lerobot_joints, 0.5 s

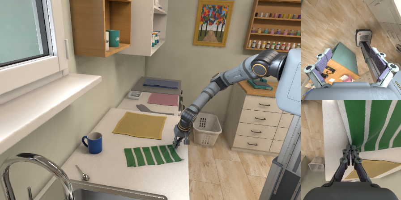R joints -30 55 106 33 -75 -43, 302 -480 31, -1 -29 -96, 88 -45 13, 1. L joints 4 146 110 145 -77 11, 402 337 513, 0 0 -100, 0 -100 0, 106. Torso joints 929. Camera 1002 174 690, -56 -74 -38, -81 59 6
{"right_j1.pos": -30.0, "right_j2.pos": 55.3, "right_j3.pos": 105.8, "right_j4.pos": 32.5, "right_j5.pos": -75.1, "right_j6.pos": -43.0, "right_grip.pos": 1, "left_j1.pos": 3.8, "left_j2.pos": 145.8, "left_j3.pos": 110.1, "left_j4.pos": 144.8, "left_j5.pos": -77.2, "left_j6.pos": 11.4, "left_grip.pos": 100, "t1.pos": 929.3}

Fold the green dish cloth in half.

{"right_j1.pos": -29.9, "right_j2.pos": 54.7, "right_j3.pos": 105.3, "right_j4.pos": 32.1, "right_j5.pos": -75.0, "right_j6.pos": -43.4, "right_grip.pos": 0, "left_j1.pos": 3.8, "left_j2.pos": 145.8, "left_j3.pos": 110.1, "left_j4.pos": 144.8, "left_j5.pos": -77.2, "left_j6.pos": 11.4, "left_grip.pos": 100, "t1.pos": 929.3}
